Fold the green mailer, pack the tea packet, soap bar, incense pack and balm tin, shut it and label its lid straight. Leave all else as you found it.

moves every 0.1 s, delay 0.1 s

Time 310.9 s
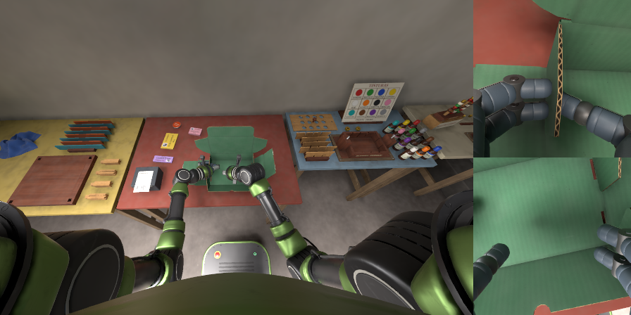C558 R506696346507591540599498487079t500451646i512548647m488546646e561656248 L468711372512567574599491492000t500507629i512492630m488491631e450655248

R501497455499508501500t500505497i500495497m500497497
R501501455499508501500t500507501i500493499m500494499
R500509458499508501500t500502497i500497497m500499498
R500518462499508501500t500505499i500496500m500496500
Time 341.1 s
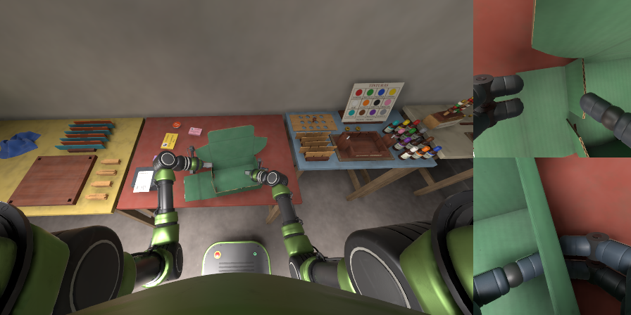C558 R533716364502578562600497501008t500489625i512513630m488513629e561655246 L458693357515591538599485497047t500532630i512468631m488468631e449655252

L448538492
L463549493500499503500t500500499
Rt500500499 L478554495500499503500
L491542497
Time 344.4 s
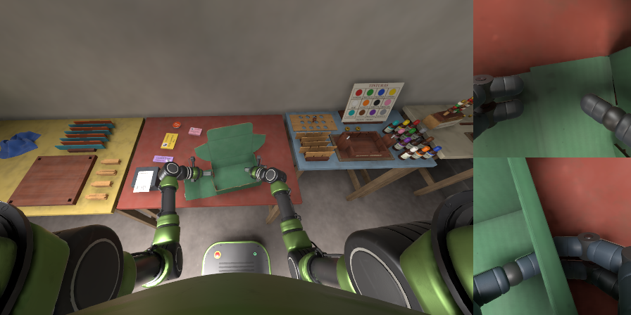C558 R533716368504578563600495499004t500487627i512507629m488511629e560656249 L456716357511592538599489499047t500533629i512468630m488469630e449655252

L453500500
L443500502
L452500504
L470500503
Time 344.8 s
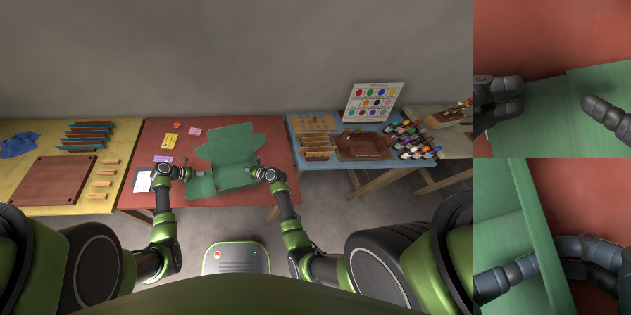C558 R533716368504578563600495499004t500488627i512507629m488511629e560656249 L442716358511592538599488499047t500533629i512468630m488469630e446655257

hold
hold
hold
hold
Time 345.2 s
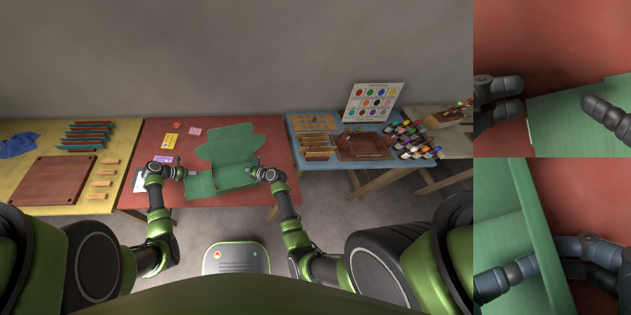C558 R533716368504578563600495499004t500488626i512507629m488511629e560656249 L437716358511592538599489499047t500533629i512468630m488469630e445655258

R499499498501495501500 L504498489499497500500
R499496498500489502500 L508497477499493500500
R499494498500483503500 L512497468500489500500
R499494499500481503500 L514499465501488500500
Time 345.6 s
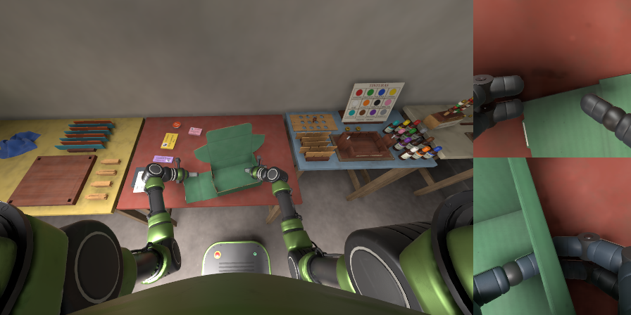C558 R532715367497578562599497510004t500487627i512507629m488511629e561655249 L439716352508592538599489505047t500533629i512468630m488469630e448655250

R499497499500485503500 L518500466501488500500
R499501500 L523501470500490500500
R500505500 L529501478
R500506499 L533501487500497500500
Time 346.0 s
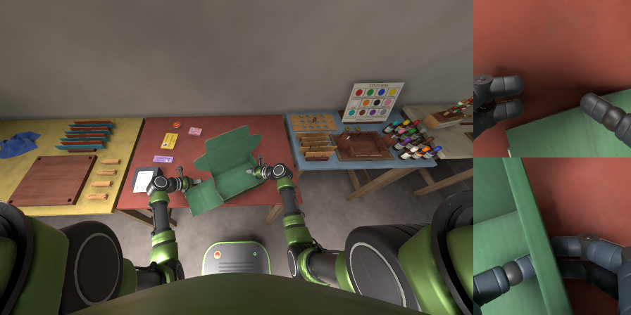C558 R532715368487578561597499522004t500487627i512507629m488511629e560655253 L444716343504592539598489517047t500533629i512468630m488469630e453655239

L532500495
L529500501
L523499503
L518500503
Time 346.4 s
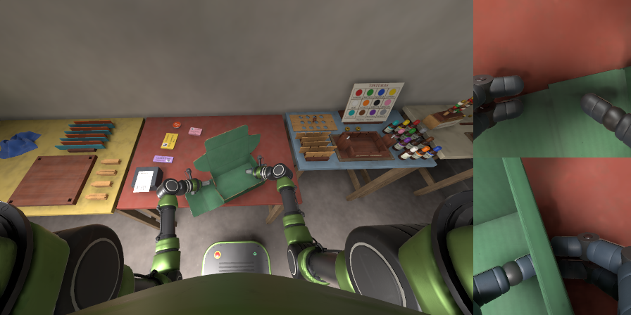C558 R532716368487578561597499523004t500487627i512507629m488511629e560655254 L456716342503592539598489518047t500533629i512468630m488468630e453655233

L514499503
hold
L487499496
L463499491
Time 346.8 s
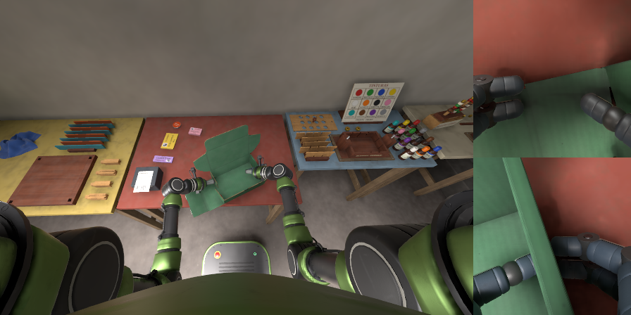C558 R532716368487578561597499523004t500487627i512507629m488511629e560655253 L459716343503592539598489518047t500533629i512468630m488468630e452655233

L446500490
L444500492
L460500495
hold
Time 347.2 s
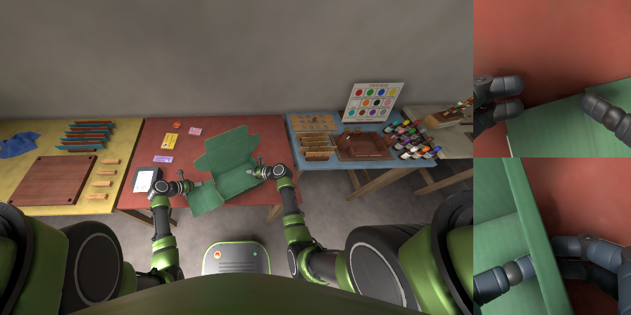C558 R532716368487578561597499523004t500487627i512507629m488511629e560655254 L443716340504592539598488518047t500533629i512468630m488468630e454655235

hold
L499499499
hold
hold
hold
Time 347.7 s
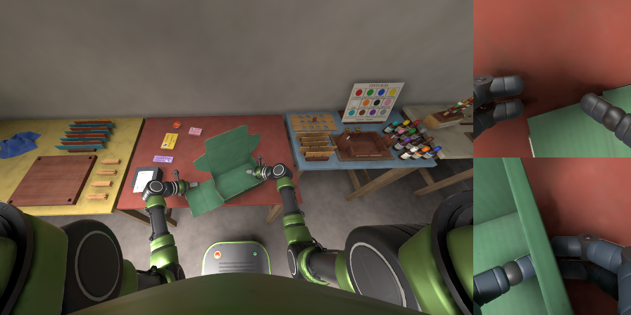C558 R532716368487578561597499523004t500487627i512507629m488511629e560655253 L439716340503592539598489518047t500533629i512468630m488468630e454655236

R501501499500502500500t500511493i500492495m500490496 L500493499
R502499499500505501500t500515490i500488493m500487494 L500487499
R503499499501510501500t500516489m500486493 L500488499
R504499499501514501500 L500493501
R503499498501517500500t500516489i500488492 L500498508500503500500
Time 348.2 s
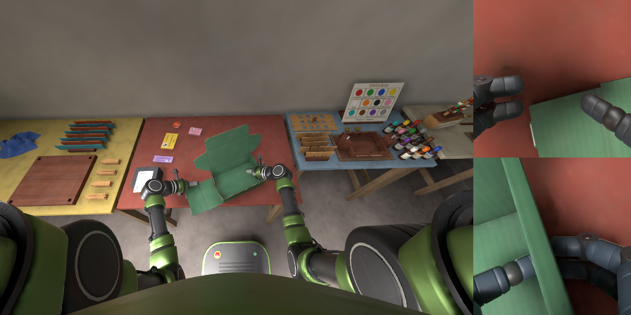C558 R532715368490578561598499518004t500488627i512506629m488511629e560655252 L439713339503592539598489518047t500533629i512468630m488468630e455655236

R503499497500518500500 L500499517500506500500
R502499497500519501500 L499500524500508500500
R501499497501519501500 L499501527500509500500
R500499498501518501500 L498501527500509500500
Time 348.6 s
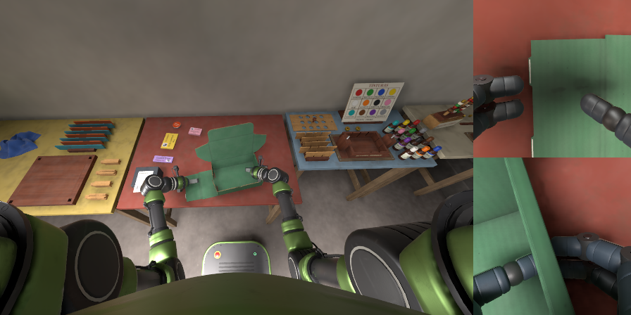C558 R534715368503578562600498497003t500488627i512506629m488511629e561656248 L439713344505592539599489513047t500533629i512468630m488468630e452655241

R499499498501515501500 L498501526500509500500
R499501498501510501500 L499500526500509500500
R500502498501506500500 L499500525500509500500
R500503498500503500500 L500499518
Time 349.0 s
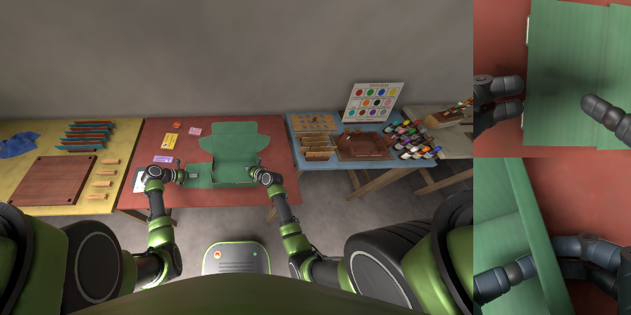C558 R534716367514578561598499478003t500488627i512506629m488511629e561655246 L439714355510592538599489501047t500533629i512468630m488468630e447655255

L500499509
L500499502501501500500
hold
hold
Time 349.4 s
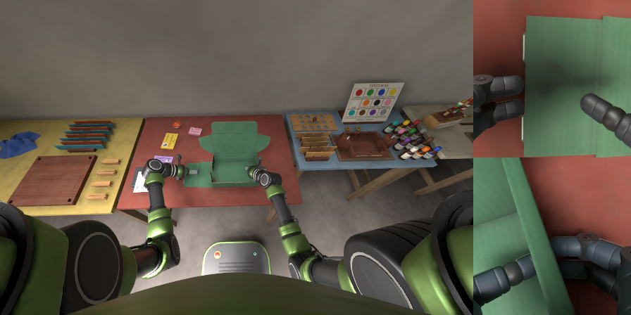C558 R534716367516578560597499476004t500488627i512506629m488511629e561655246 L438713358511592537599489497047t500533629i512468630m488468630e446655258

hold
L516503496
L531506492500499500500
L541506493
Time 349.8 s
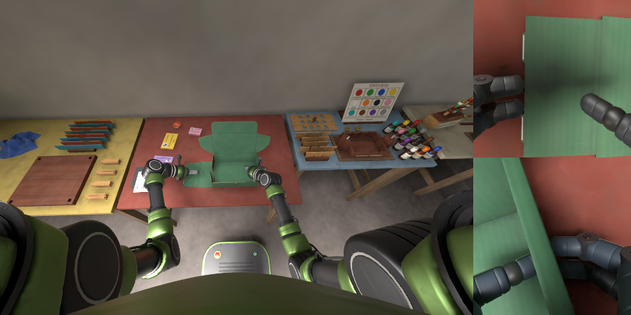C558 R534716367516578560597499476004t500488627i512506629m488511629e561655246 L439714358512592538599489497047t500533629i512468630m488468630e446655257

L540503496
L532502498
L523500499
L517500499
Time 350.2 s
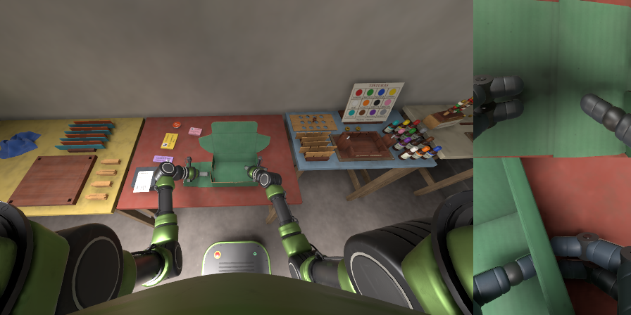C558 R534716367516578560597499476003t500488627i512506629m488511629e561656247 L452716357511592538599489498047t500533629i512468630m488468630e448655253

hold
L487499499
L462499500
L445500502
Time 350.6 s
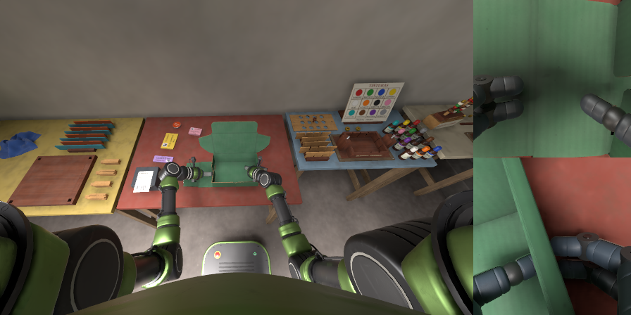C558 R534716367516578560597499476003t500488627i512506629m488511629e561656247 L455716357511592538599489498047t500533629i512468630m488468630e449655252

L444502504
L460502503
hold
L494499500
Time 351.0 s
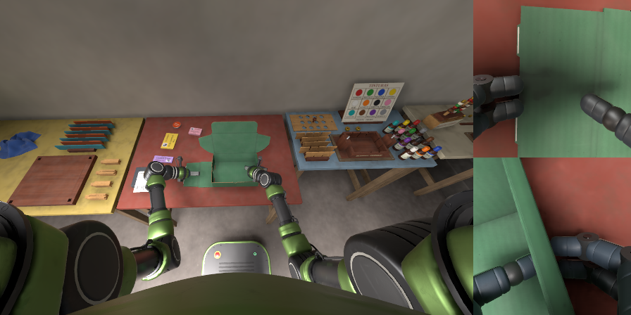C558 R534716367516578560597499476004t500488627i512506629m488511629e561655246 L438716358512592538599488498047t500533629i512468630m488468630e446655257

hold
hold
hold
L500503500
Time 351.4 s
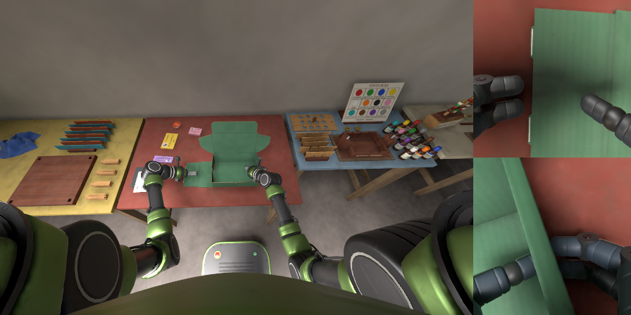C558 R534716367516578560597499476004t500488627i512506629m488511629e561655247 L436716358511592538599489498047t500533629i512468630m488468630e445655258

L501505501
L508505501
L515502500
L515500499500500498500
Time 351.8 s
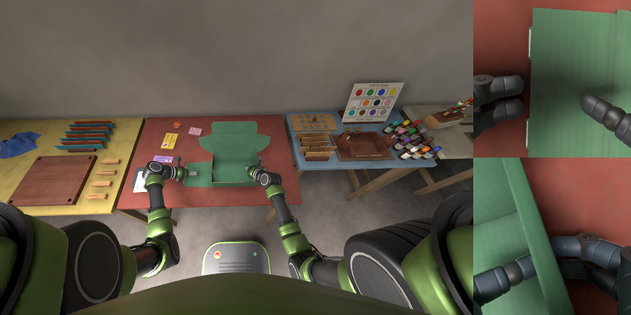C558 R534716367516578560597499476004t500488627i512506629m488511629e561655247 L438717358511592538599489498047t500533629i512468630m488469630e445655258

L509499499500501495500m500500501
L504498498500503491500m500502501
L501496498500505487500
L501493498500506484500m500505500
